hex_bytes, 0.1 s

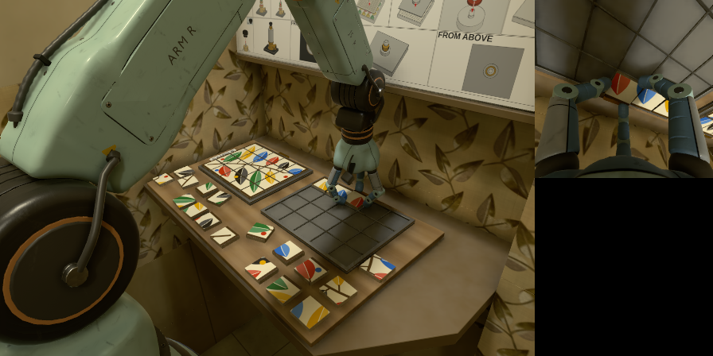R 154 457 658, 4 99 9, -61 -5 79, 45, tips 0 -29 145, 28 15 146, -27 15 146. Base. Camera 1294, -5 51 86, 100 9 0

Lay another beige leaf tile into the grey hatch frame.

800800800800800800C838007C081486682982779B82A826800800800
